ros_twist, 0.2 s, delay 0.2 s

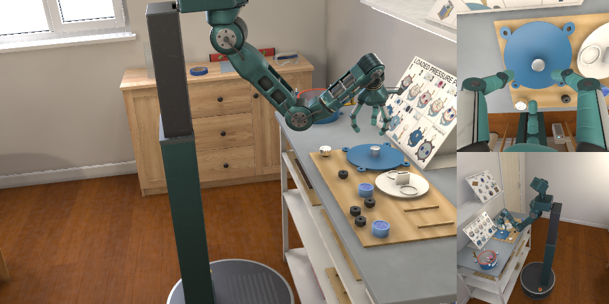R 530 -63 127, 0 1 -100, -57 -82 -1, 72, tips 0 -45 152, 38 22 152, -39 22 153. Base. Camera -83 -1428 782, 8 89 -45, 99 -13 -8

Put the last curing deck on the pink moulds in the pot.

twist: {linear: {x: 0.021, y: -0.233, z: -0.020}, angular: {x: -0.01, y: -0.01, z: 0.08}}
gripper: {position: 0.073}
thumb: {thumb_x: 0.000, thumb_y: 0.000, thumb_z: 0.000}
index: {index_x: 0.000, index_y: 0.000, index_z: 0.000}
middle: {middle_x: 0.000, middle_y: 0.000, middle_z: 0.000}
cmd_vel: {linear: {x: 0.000, y: 0.000}, angular: {z: 0.00}}
